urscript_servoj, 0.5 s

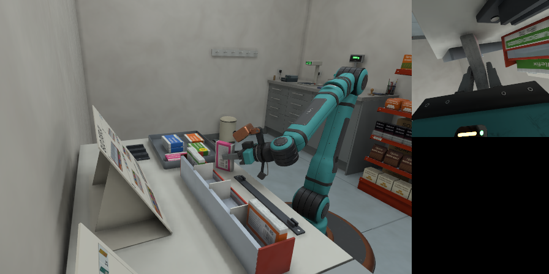R joints 1 -22 139 -80 68 113, 442 -214 67, 24 -92 -31, 97 25 0, 28. Base. Camera 1144 365 455, -67 -67 -33, -72 70 3
servoj([0.0257, -0.3841, 2.4320, -1.4049, 1.1888, 1.9705])
rq_move(191)
set_base([0.000, 0.000, 0.0000])

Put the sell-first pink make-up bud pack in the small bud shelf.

servoj([0.0402, -0.3915, 2.4053, -1.3441, 1.1622, 1.9163])
rq_move(217)
